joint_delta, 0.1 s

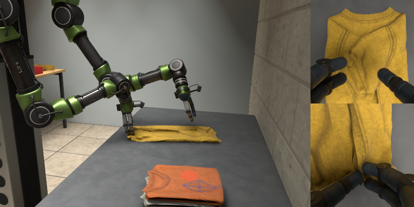R joints -42 8 103 19 -87 123, 430 92 829, 20 -17 -96, 13 -97 20, 0, tips 0 -8 144, 12 8 146, -12 9 146. L joints 3 27 83 40 -90 89, 700 185 894, 34 1 -94, 3 -100 0, 39, tips 0 29 145, 12 -28 147, -12 -27 147. Torso joints 600. Base. Camera 771 -998 1268, -20 95 -26, 98 21 1

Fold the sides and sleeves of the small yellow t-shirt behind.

R496502495497504501501t500504498i500497499m500495498 Lt500500500i500500500m500500500
